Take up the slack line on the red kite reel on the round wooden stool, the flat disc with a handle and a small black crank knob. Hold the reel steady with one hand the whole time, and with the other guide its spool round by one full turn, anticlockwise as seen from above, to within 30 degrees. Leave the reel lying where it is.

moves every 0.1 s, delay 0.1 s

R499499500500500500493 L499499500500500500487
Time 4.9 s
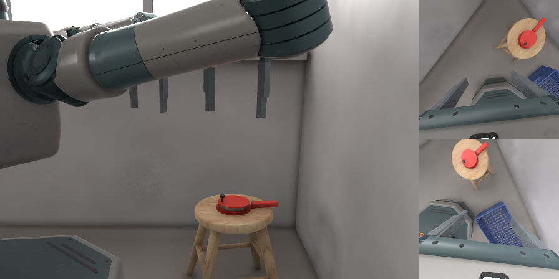C513 R514537460500600500579500438128e524489378 L449551558500600500579500438128e377496601

R502502505500501500500 L502502499500500499500
R506507513500502500493e505497512 L506506498500501498475
R513514525499505501500e509492522 L512513497500502496500
R519521537499507502492e512487533 L518519496500503495487
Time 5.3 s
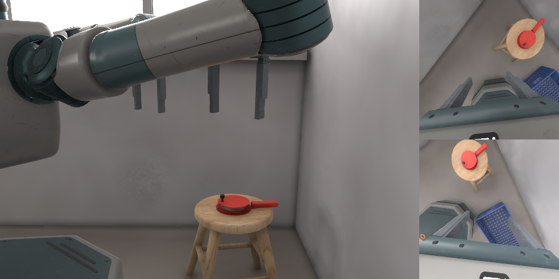C513 R515539463500600500578500437114e525488380 L451553558501600500578499438101e377497601

R523526545499509502500e514486541 L522523495500504494500
R525529549499509501493e516492546 L525525494500504493486
R525530549500510501500e515497549 L526525494501504492500
R524531549500510502493 L526525494501504491487
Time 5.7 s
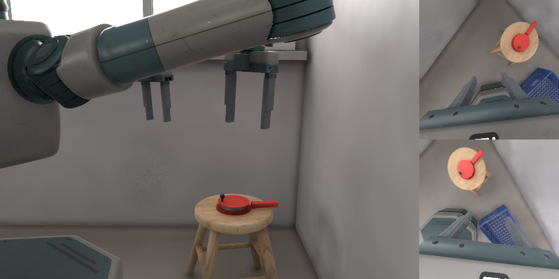C513 R524548478496600497571501429099e529484393 L459561556508600500575494434074e381502600

R524531549500510502500 L526525494501505491500
R524532549500510501492 L525526494500505492487
R524533549499511501500 L525527494500505492500
R524533548499511501493e507505555 L526527494500504491486
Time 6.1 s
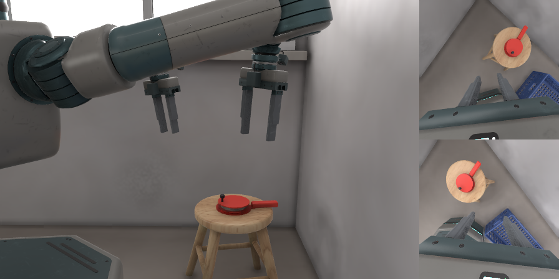C513 R532560495493600497561502421084e534483411 L468571554517598500570487430048e384510599

R523534547500511502500e505507555 L527527494500505491500
R522535547500511502493 L527527494500505491487
R522537546500512502500 L527528494501505491500
R521538546499512501493 L527528493501505490488
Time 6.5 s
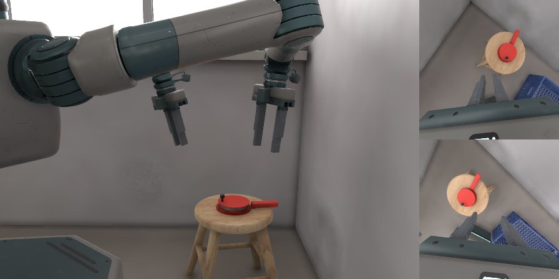C513 R541573512489599496550502413070e536486430 L478581552527596498564480426021e387518598

R520539545499513501500 L528528493501505489500
R519541544499513502495e494527557 L529529493500506489491
R517544542499514502500 L529531494500506489500
R515546540499514502500 L529532494500506489500e504529492
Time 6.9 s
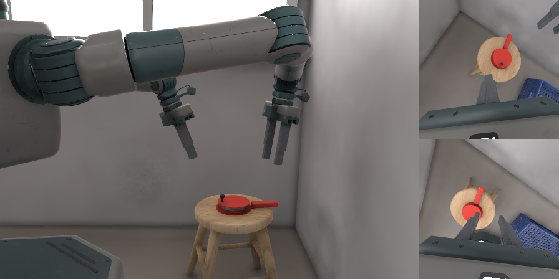C513 R548587528485599495536501407058e536494450 L488591549538592497556474422000e389528595

R511550535499514502500 L529532494501506489500
R508553530499515502500 L530533494501506488500
R503550522499513502500 L526530494501505490500
R499541513500510501500 L520524496500504492500
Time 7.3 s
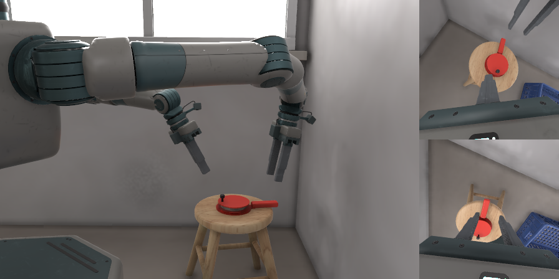C513 R552605540480598496519500402058e532508468 L499604547549587494547467418000e391538592

R498526506 L512514498
R499512502 L505507499
R499504500
hold
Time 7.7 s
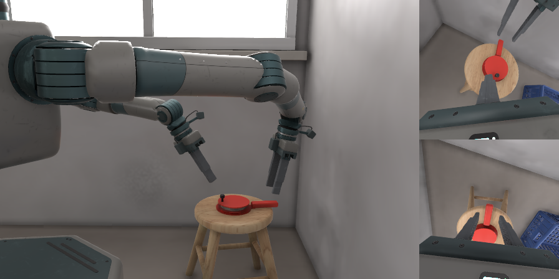C513 R552615542479598497513500401058e530517473 L503609547554584492543465417000e391544590

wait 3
R499498500
R499497500 L499498499
R499496500
hold
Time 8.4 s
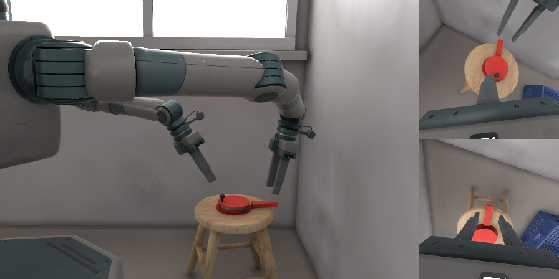C513 R552615542480598498513500401058e530517473 L503609546554584492543465417000e391545590

L499498500
hold
hold
R498507500e497507508 L503503501
R497515501e495511509 L507507501
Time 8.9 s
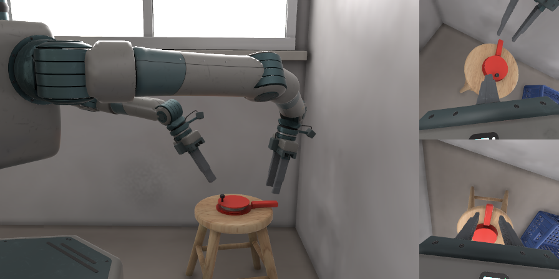C513 R552614542480598498513500401058e530517473 L503609546554584492543465417000e391544590

R496522501e494515510 L509512500
R495523500500500500494 L510514499
R494522499 L510515499
R495519499500500500487 L510515499
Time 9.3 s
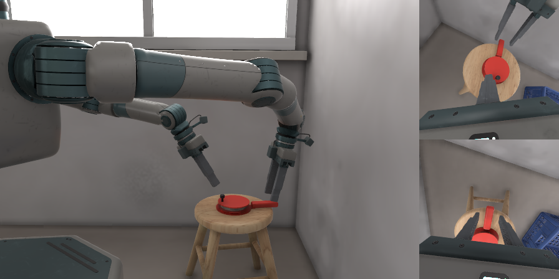C513 R550622542479598497513500401052e528520475 L506613546554584492543465417000e393546588

R496514499 L508513499
R497509500500500500493 L507511499
R498504500 L506508499
R499501500500500500462 L504506499
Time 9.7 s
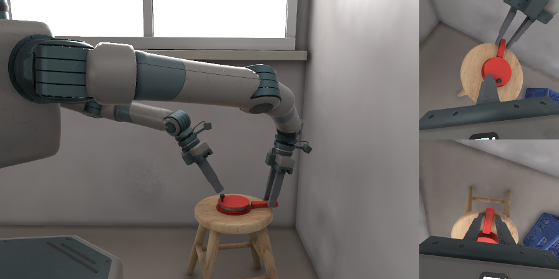C513 R549628542479598497513500401038e528524476 L510618546554584492543465417000e396549585

L503504499
L501502499
hold
hold
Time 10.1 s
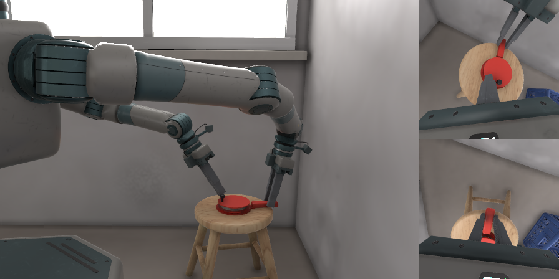C513 R549628542479598497513500401025e527525476 L511620546554584492543465417000e397550583

hold
L497499497
L495499492
L493499484e500502499
L493499478e503503497
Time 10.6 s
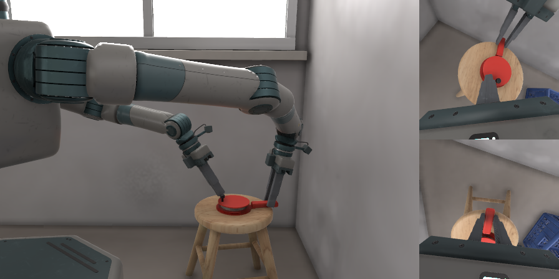C513 R549628542479598497513500401025e527525476 L510620545554584492543465417000e397551583

L497499473e507504493
L502499471e512505489
L509499471e517504485
L514499473e520503482
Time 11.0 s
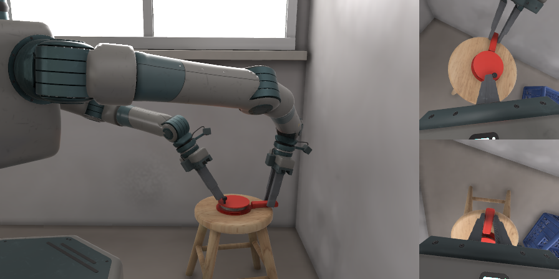C513 R549628542479598497513500401025e527525476 L509620535554584492543465417000e399552581

L520499478e522502480
L523499483e522500480
L526498489
L528498494
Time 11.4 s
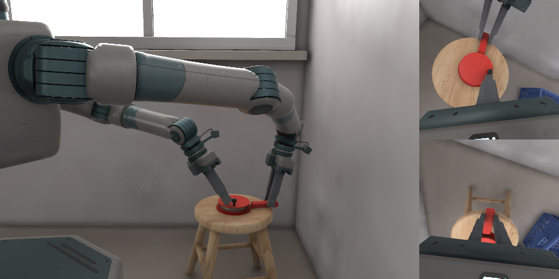C513 R549628542479598497513500401025e527525476 L515620528554584492543465417000e406553575

L529498500
L528498506500500499500
L526498512
L523498516
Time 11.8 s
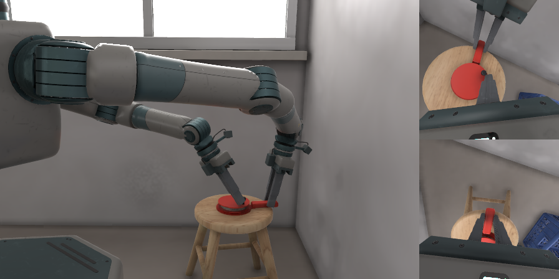C513 R549628542479598497513500401025e527525476 L527620528554584492543465417000e413551568

L519498522
L515498525
L508498529e502495501
L501499530e497495506
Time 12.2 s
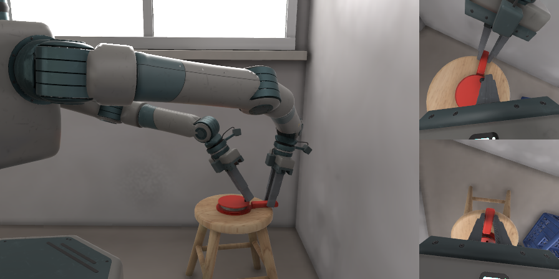C513 R549628542479598497513500401025e527525476 L533620534554584492542465417000e417550565

L493499530
L487498528
L481498524
L477499520
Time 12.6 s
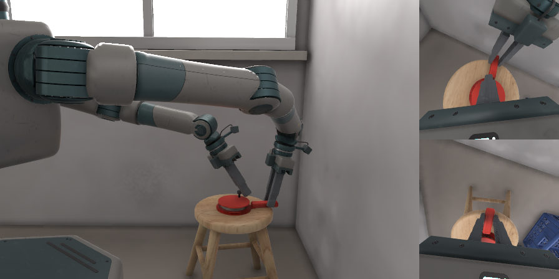C513 R549628543479598497513500401025e527525476 L532620544554584492542465417000e414549569

L474499514
L472499508
L471499502
L470499497e479502517
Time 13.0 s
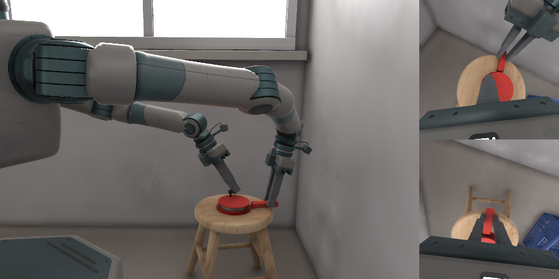C513 R549628542479598497513500401025e527525476 L524620550554584492542465417000e406550577

L471500491e481502515
L473499486
L477499481
L482499479
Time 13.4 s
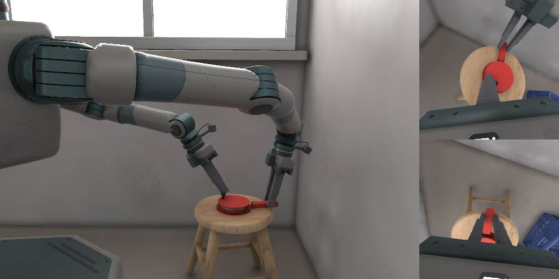C513 R549628542479598497513500401025e527525476 L513620547554584492543465417000e398550583

L488500480
L492500485
L496499490
hold
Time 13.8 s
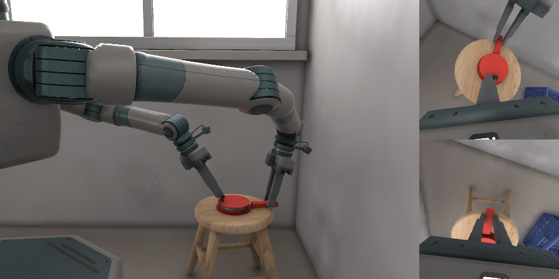C513 R549628542479598497513500401025e527525476 L509620541554584492543465417000e396552583

hold
hold
hold
L498496503
L496494505
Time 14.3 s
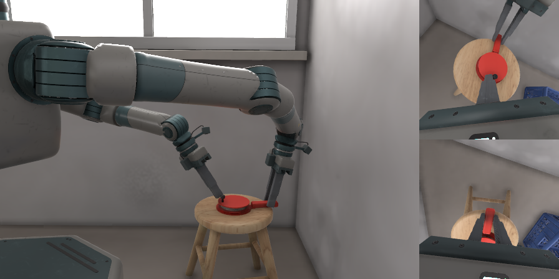C513 R549628542479598497513500401025e527525476 L508620540554584492543465417000e396553583

L493490505
R499499499500500499533 L491486503
L489482502
R499498500 L488478501500500500510e493486510
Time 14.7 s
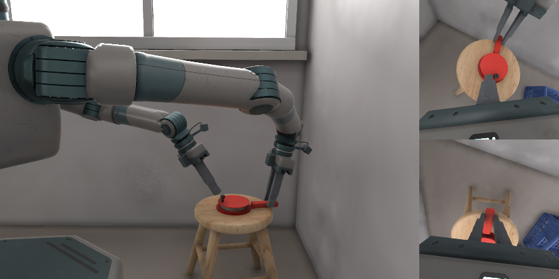C513 R549628542479598497513500401034e527525476 L506617542554584492543465417000e394551585

R500496500 L488475502500500500508
R501493500500500500506 L489471502500500500532
R502484500 L491468501
R504471500500500500513 L493466501500500500540
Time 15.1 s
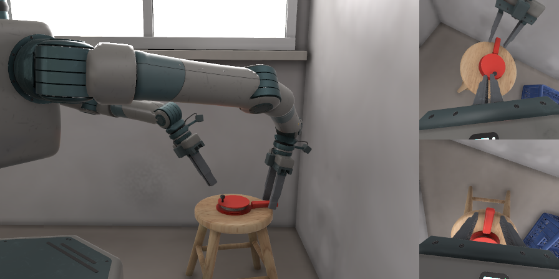C513 R549627542480598497513500401064e528524476 L503609542554584492542465417021e392546589

R505455500e504473497 L496465500500500500532
R505443500500501500525 L497466499500500500540
R504438501 L499468499500500500532
R502441500500500500526 L499472500500500500528e504481503
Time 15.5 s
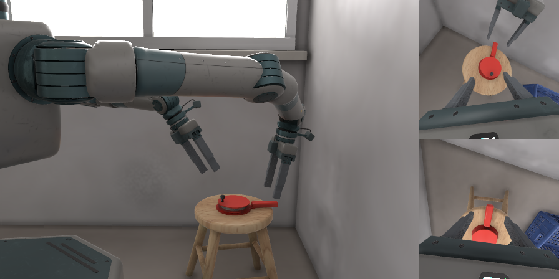C513 R551614543480598497513500401102e529516474 L501597543554584492543465417100e391540591

R501452500 L500479500
R500464499 L500485500
R499479500 L499491500
hold
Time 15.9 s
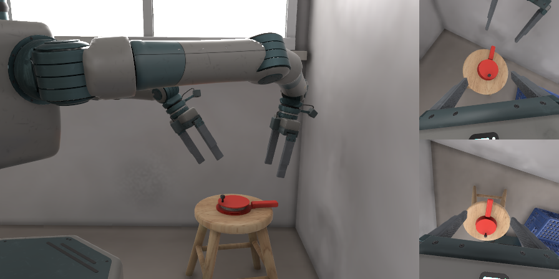C513 R552597543480598498513500401128e531506470 L501589543554584492543465417128e392534592

hold
hold
hold
hold
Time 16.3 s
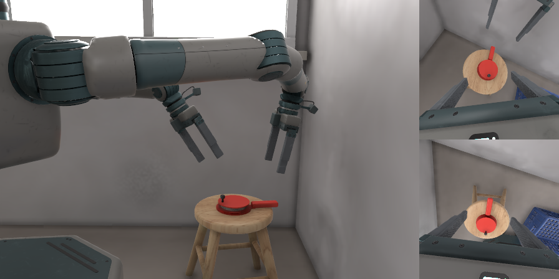C513 R552594543480598497513500401128e531505470 L501588543554584492543465417128e392534592

hold
hold
hold
hold
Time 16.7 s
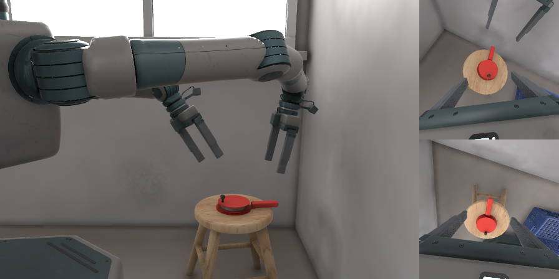C513 R552595543480598497513500401128e531505470 L501588543554584492543465417128e392534592

hold
hold
hold
hold
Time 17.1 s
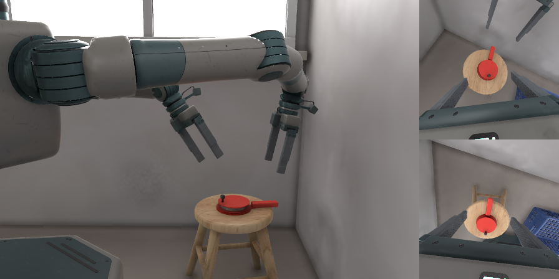C513 R552595543480598497513500401128e531505470 L501588543554584492543465417128e392534592

done
